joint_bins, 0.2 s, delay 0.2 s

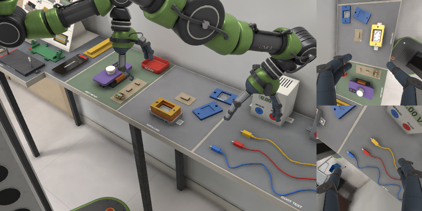R joints 4 45 23 11 -115 17, 580 -238 133, -14 1 -99, 93 -34 -14, 126, tips 0 -75 146, 12 74 147, -12 74 147. L joints -18 -13 118 24 -115 47, 372 95 190, 33 -3 -94, -86 -42 -28, 80, tips 0 49 145, 12 -48 146, -12 -48 146. Torso joints 825. Base. Camera 52 -788 807, 30 70 -65, 89 -44 -7

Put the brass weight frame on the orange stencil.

done
